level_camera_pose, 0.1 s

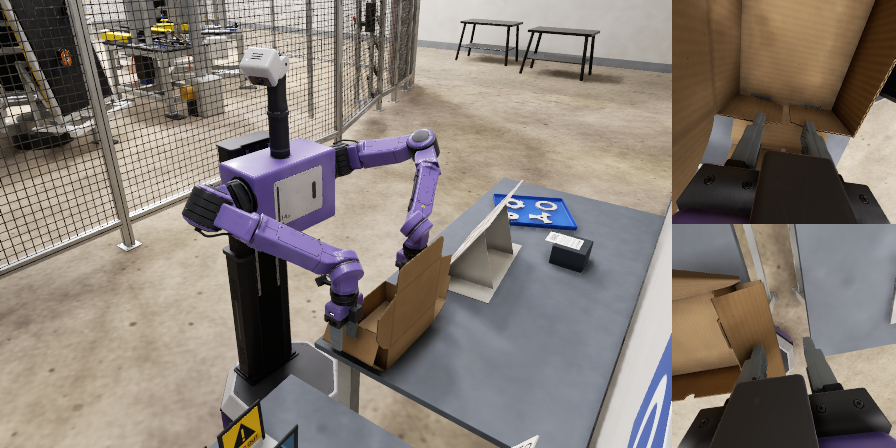R 22 836 944, 1 100 -1, -63 0 -78, 48. L 228 867 1198, 1 100 0, -78 1 62, 48. Base. Camera 1733, 0 47 88, 100 0 0
R505709486501600499437500422048 L557717550501600500422501562048 B500500500

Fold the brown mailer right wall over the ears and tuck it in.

R512708494503600497437500422058 L557719550500600500422500562048
